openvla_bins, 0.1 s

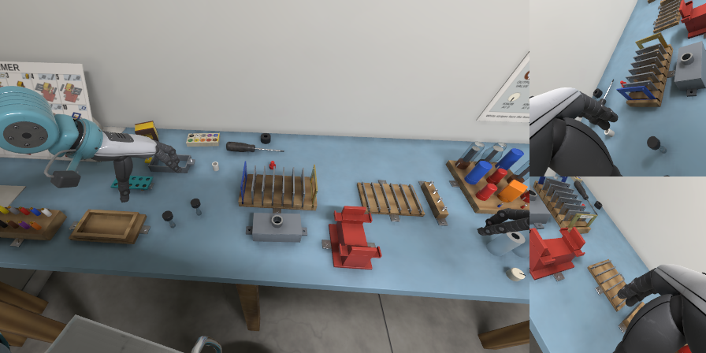R 411 136 392, 1 67 75, -26 -72 65, 96, tips 15 -12 123, 21 106 124, 4 106 125. L -237 9 508, 0 67 74, -70 52 -48, 96, tips 15 12 123, 21 -106 124, 4 -106 125. Base. Head 15 48. Camera 577, 0 -67 -74

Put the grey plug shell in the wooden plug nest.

128 128 128 128 128 128 255 128 128 128 128 128 128 128 128 128 128 128 128 128 128 128 255 128 128 128 128 128 128 128 128 128 140 126 125 128 128
